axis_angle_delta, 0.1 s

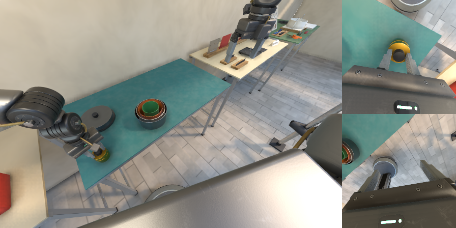R 493 -430 348, 0 0 -100, 0 -100 0, 110. L 401 234 63, 0 0 -100, -55 84 0, 37. Base. Camera 123 -22 559, 61 -18 -77, -29 -96 0

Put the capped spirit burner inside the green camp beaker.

right position: 0.0 0.0 0.0
left position: 0.0 0.0 0.0; rotation: 0.00 0.00 1.00 31.7
base: 0.0 0.0 0.0
